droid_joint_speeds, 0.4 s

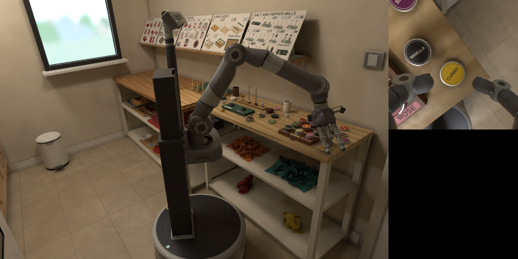R joints -2 25 -21 95 -6 56 63, 656 -172 51, 22 -10 -97, -18 -98 6, 53, tips 0 -39 161, 30 125 157, 0 37 164, -30 122 159. Torso joints 566. Base. Camera 3 -1243 675, 2 91 -42, 100 -5 -8

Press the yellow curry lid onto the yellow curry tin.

[0.05, 0.06, 0.04, -0.03, 0.02, 0.03, -0.15, 0.65, 0.000, 0.000, 0.000, 0.000, 0.000, 0.000, 0.000, 0.000, 0.000, 0.000, 0.000, 0.000, 0.000, 0.000, 0.000, 0.000]
